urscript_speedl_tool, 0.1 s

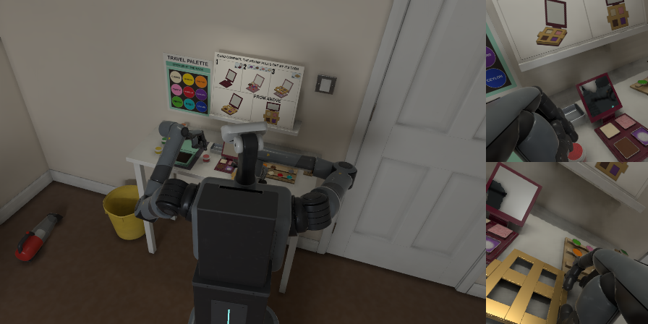R 115 1013 1182, -7 98 17, 50 -12 86, 9, tips 17 28 108, 25 63 110, 6 45 63, -14 43 56. L -131 939 1316, 44 90 -3, -39 16 -91, 0, tips 23 -44 81, 23 -47 123, 6 -44 75, -13 -40 67. Base. Camera 1021, 4 61 79, 100 -6 0

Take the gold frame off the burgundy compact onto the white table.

speedl(in_tool([-0.004, -0.001, 0.017, 0.00, 0.00, 0.00]), a=5) # right
rq_move(255) # right
set_thumb([-0.004, -0.013, 0.007]) # right
set_index([0.005, 0.025, 0.019]) # right
set_middle([0.000, 0.000, 0.000]) # right
set_ring([0.000, 0.000, 0.000]) # right
speedl(in_tool([0.000, 0.000, 0.000, 0.00, 0.00, 0.00]), a=5) # left
rq_move(255) # left
set_thumb([0.000, 0.000, 0.000]) # left
set_index([0.000, 0.000, 0.000]) # left
set_middle([0.000, 0.000, 0.000]) # left
set_ring([0.000, 0.000, 0.000]) # left
set_base([0.000, 0.000, 0.00])
